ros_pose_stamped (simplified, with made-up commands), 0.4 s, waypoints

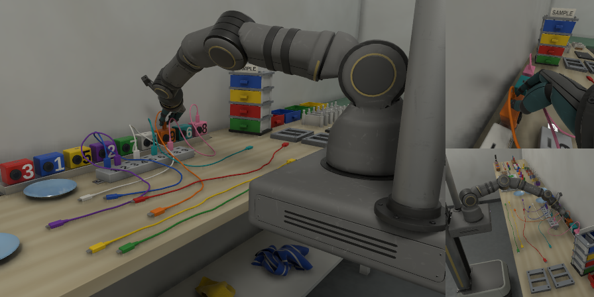R 724 -135 86, 65 1 -76, -1 -100 -2, 5, tips 14 26 104, 14 50 105, 6 37 54. Base. Camera -169 653 326, 62 -74 -26, -76 -65 0
pose: {position: {x: 0.7243, y: -0.1354, z: 0.0856}, orientation: {x: -0.938, y: 0.008, z: -0.346, w: 0.006}}
gripper: {position: 0.0046}
thumb: {thumb_x: 0.0143, thumb_y: 0.0261, thumb_z: 0.1045}
index: {index_x: 0.0141, index_y: 0.0502, index_z: 0.1053}
middle: {middle_x: 0.0058, middle_y: 0.0366, middle_z: 0.0536}
base: {forward: 0.0000, left: 0.0000, turn_left: 0.000}

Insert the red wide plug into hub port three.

pose: {position: {x: 0.6781, y: -0.1398, z: 0.1380}, orientation: {x: -0.965, y: -0.086, z: -0.248, w: 0.003}}
gripper: {position: 0.0077}
thumb: {thumb_x: 0.0132, thumb_y: 0.0241, thumb_z: 0.1044}
index: {index_x: 0.0132, index_y: 0.0536, index_z: 0.1053}
middle: {middle_x: 0.0057, middle_y: 0.0366, middle_z: 0.0568}
base: {forward: 0.0000, left: -0.0001, turn_left: 0.000}
